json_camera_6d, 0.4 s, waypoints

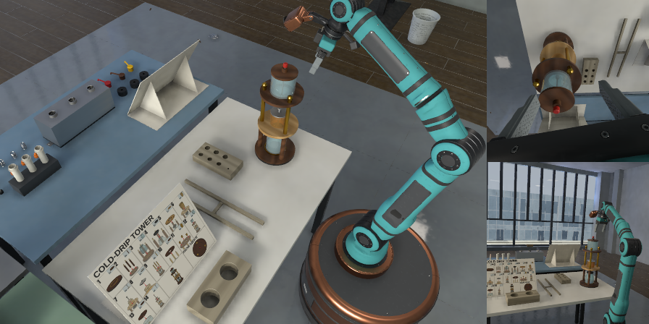R 256 -351 1358, -28 56 78, -33 71 -63, 90. Base. Camera 1340, 2 -66 -75
{"arm": {"position": [0.256, -0.351, 1.358], "rotation": [0.903, 0.429, 0.013, -0.328, 0.708, -0.625], "gripper": 0.090}, "base": [0.000, 0.000, 0.000]}

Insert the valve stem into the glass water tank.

{"arm": {"position": [0.257, -0.350, 1.356], "rotation": [0.904, 0.428, 0.011, -0.327, 0.708, -0.626], "gripper": 0.090}, "base": [0.000, 0.000, 0.000]}
